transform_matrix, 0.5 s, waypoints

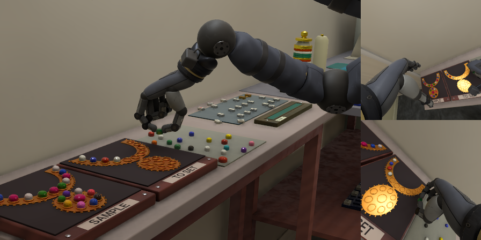R 629 -185 51, 0 0 -100, 100 -3 0, 3, tips 17 34 106, 19 58 108, 7 45 63, -10 42 57, -22 41 51. L 611 11 365, 0 0 -100, -100 0 0, 96, tips 15 12 123, 21 -106 124, 4 -106 125, -13 -107 122, -28 -104 102. Camera 264 829 360, 29 -92 -25, -95 -31 4
right matrix: 0.031 1.000 -0.002 0.629 1.000 -0.031 -0.001 -0.185 -0.001 -0.002 -1.000 0.051; gripper: 0.003; thumb: 0.017 0.034 0.106; index: 0.019 0.058 0.108; middle: 0.007 0.045 0.063; ring: -0.010 0.042 0.057; little: -0.022 0.041 0.051
left matrix: 0.001 -1.000 -0.001 0.611 -1.000 -0.001 0.001 0.011 -0.001 0.001 -1.000 0.365; gripper: 0.096; thumb: 0.015 0.012 0.123; index: 0.021 -0.106 0.124; middle: 0.004 -0.106 0.125; ring: -0.013 -0.107 0.122; little: -0.028 -0.104 0.102

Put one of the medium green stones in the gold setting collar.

right matrix: -0.087 0.996 0.000 0.654 0.996 0.087 -0.001 -0.093 -0.001 0.000 -1.000 0.041; gripper: 0.000; thumb: 0.018 0.037 0.104; index: 0.019 0.054 0.106; middle: 0.007 0.044 0.064; ring: -0.010 0.042 0.056; little: -0.021 0.041 0.052
left matrix: 0.001 -1.000 0.000 0.611 -1.000 -0.001 0.001 0.011 -0.001 0.000 -1.000 0.365
